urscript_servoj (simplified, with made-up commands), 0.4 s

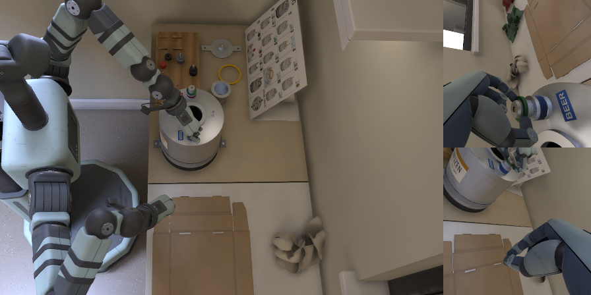R joints 159 78 68 133 78 -26 -60, 360 -265 1047, 0 0 -100, 83 56 0, 0, tips 13 37 104, 14 46 105, 5 37 57, -8 35 50. L joints 155 7 40 112 12 -8 -53, 484 -19 1020, 35 14 -93, -39 92 -1, 16, tips 14 -19 91, 14 -58 92, 5 -37 53, -8 -36 47. Torso joints 653. Base. Camera 372 -599 2264, 14 38 -91, 99 -14 9
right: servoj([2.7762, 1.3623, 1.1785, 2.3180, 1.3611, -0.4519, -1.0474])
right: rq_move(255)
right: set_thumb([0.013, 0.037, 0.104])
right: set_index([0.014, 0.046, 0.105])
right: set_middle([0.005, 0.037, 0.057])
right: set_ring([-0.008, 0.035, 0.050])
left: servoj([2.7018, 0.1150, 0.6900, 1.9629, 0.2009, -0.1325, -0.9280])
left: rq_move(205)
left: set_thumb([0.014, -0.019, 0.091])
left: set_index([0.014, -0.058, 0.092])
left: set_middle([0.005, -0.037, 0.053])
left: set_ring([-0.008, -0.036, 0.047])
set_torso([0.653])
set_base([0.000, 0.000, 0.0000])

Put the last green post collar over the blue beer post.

right: rq_move(254)
right: set_thumb([0.013, 0.039, 0.103])
right: set_index([0.014, 0.044, 0.104])
left: servoj([2.6871, 0.1105, 0.6839, 1.9721, 0.1965, -0.1076, -0.9316])
left: rq_move(251)
left: set_thumb([0.014, -0.023, 0.089])
left: set_index([0.015, -0.052, 0.090])
set_base([0.000, 0.000, -0.0002])
